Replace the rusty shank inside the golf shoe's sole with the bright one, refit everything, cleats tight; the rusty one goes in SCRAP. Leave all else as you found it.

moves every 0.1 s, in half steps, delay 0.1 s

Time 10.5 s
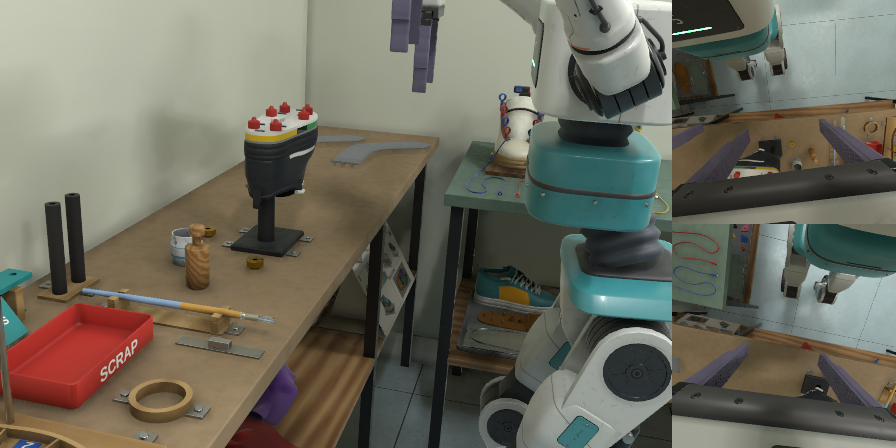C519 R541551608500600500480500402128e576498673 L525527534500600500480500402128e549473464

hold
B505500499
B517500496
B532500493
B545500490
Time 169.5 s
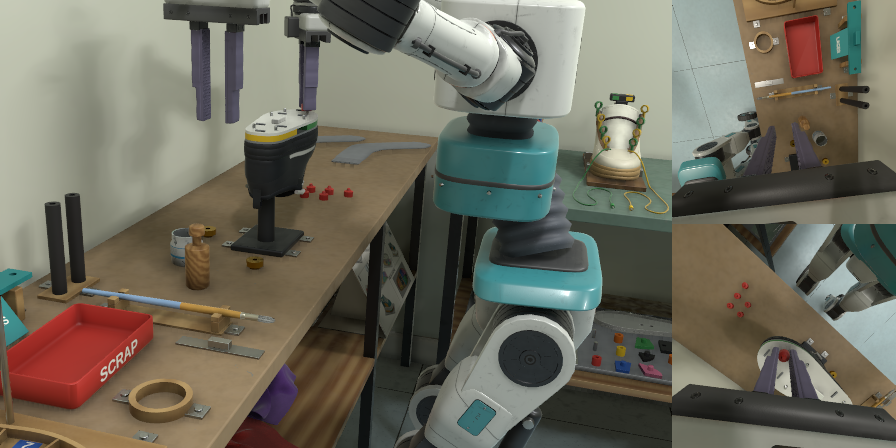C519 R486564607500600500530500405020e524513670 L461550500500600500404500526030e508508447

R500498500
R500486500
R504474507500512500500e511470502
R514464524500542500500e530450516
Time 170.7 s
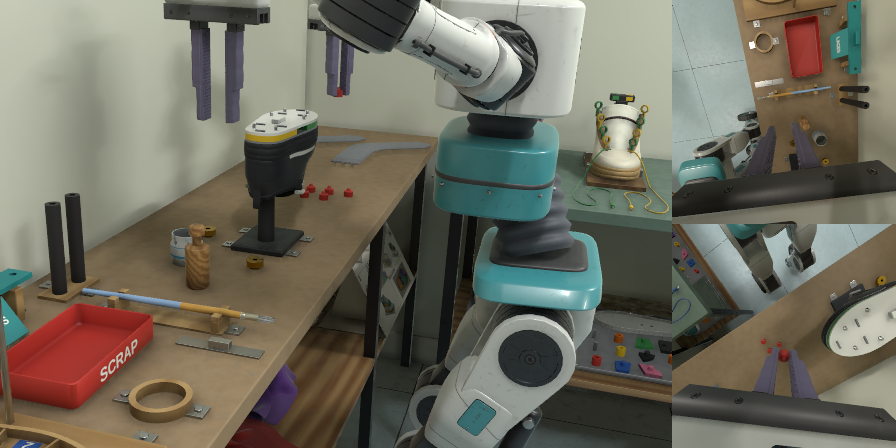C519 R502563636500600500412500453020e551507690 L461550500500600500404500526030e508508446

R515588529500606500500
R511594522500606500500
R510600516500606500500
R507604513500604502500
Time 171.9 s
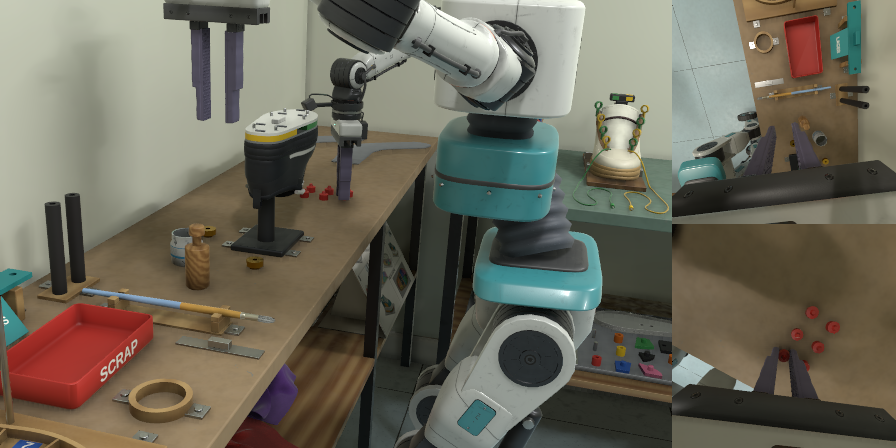C519 R506620644500600500485500599020e557530696 L461550500500600500404500526030e508508446

hold
hold
R500502500500500500510
hold
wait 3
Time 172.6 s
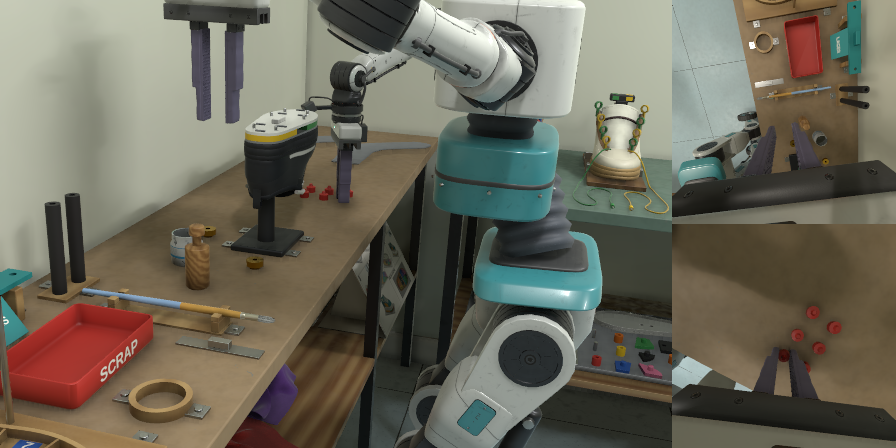C519 R506621644500600500485500599020e556531695 L461550500500600500404500526030e508508446

hold
R500496500
R500482500e500486502
R500460500500498500505
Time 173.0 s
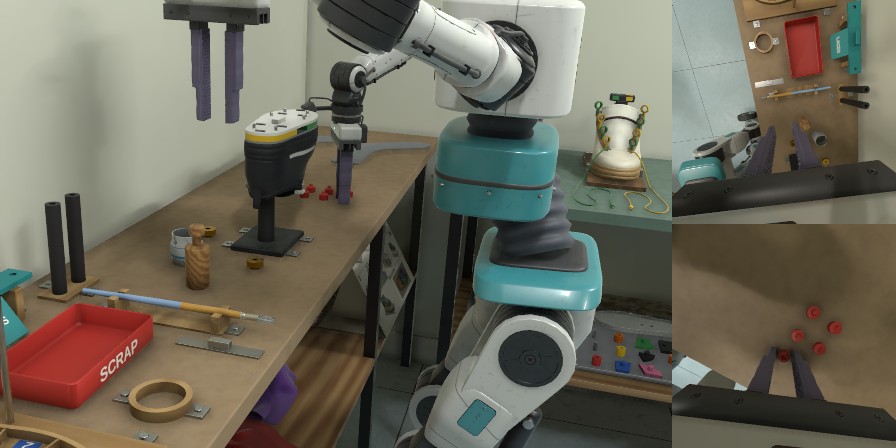C519 R506621644500600500485500599030e556531695 L461550500500600500404500526030e508508446

R500432498500490500500
R499408496500478500500
R496388493500468500500
R493376487500462498500
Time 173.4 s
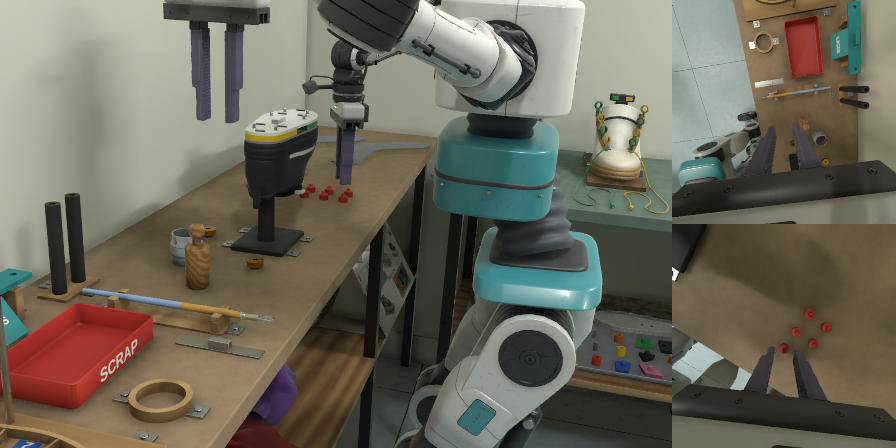C519 R506607644499600500477500597035e558525696 L461550500500600500404500526030e508508446

R489370478500458498500e482444486
R482372467500456500500e468442476
R472380451502454500500e449442466
R465392434500452498500e432444452
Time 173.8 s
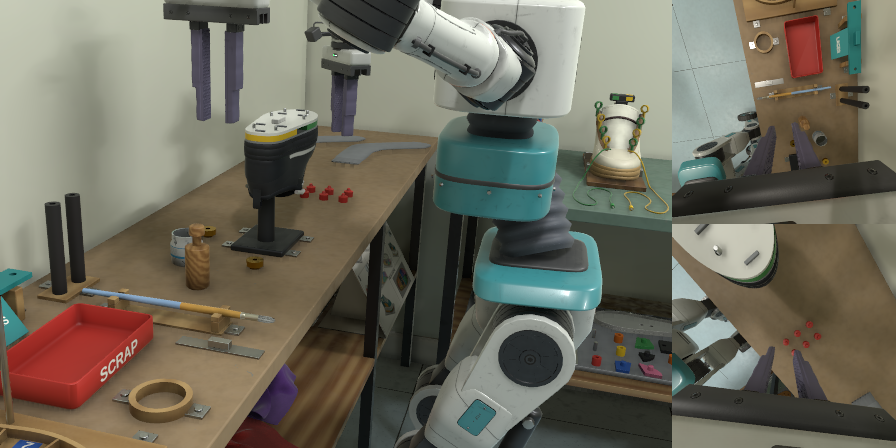C519 R503579639499600500448500586035e556514694 L461550500500600500404500526030e508508447

R454416414500450498500e418450437
R446442397500452500500e409460422
R439470385500458500500e406472411
R436490381500462500500e410484403
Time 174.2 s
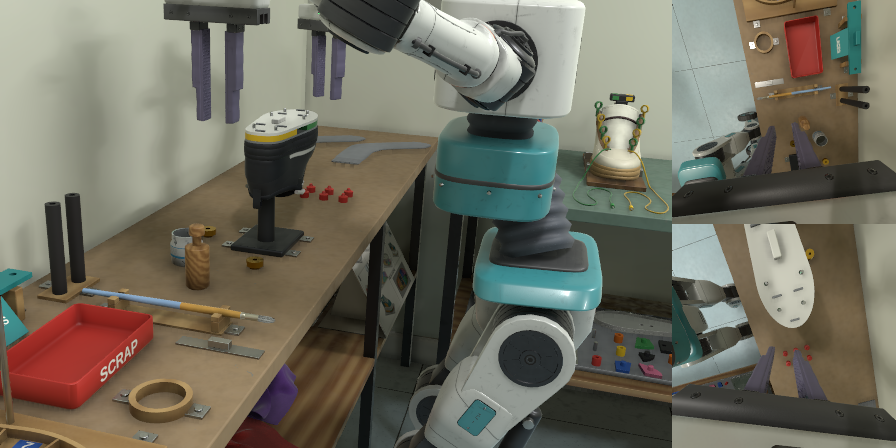C519 R494560622500600500421500561035e539504680 L461550500500600500404500526030e508508447

R436504381500464500500e417496398
R437508385498464502500e429500397
R448512405498470502500
R462516431498476502500
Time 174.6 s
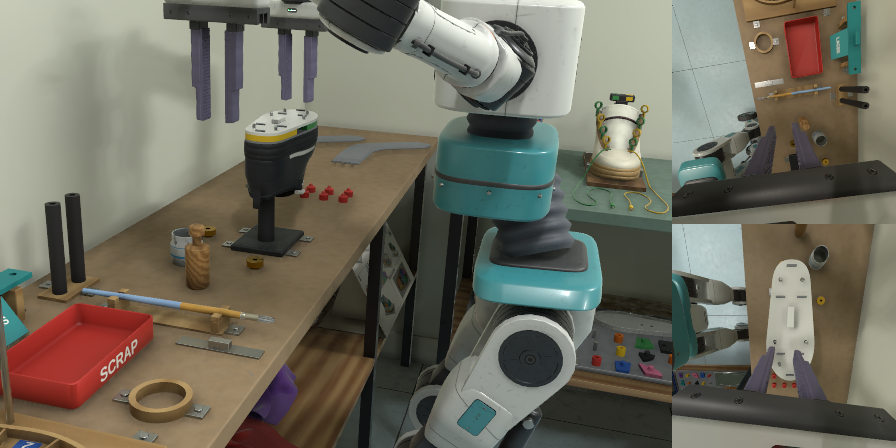C519 R480559596501600501407501536035e521501658 L461550500500600500404500526030e508508447

R477512462498486502500
hold
hold
hold
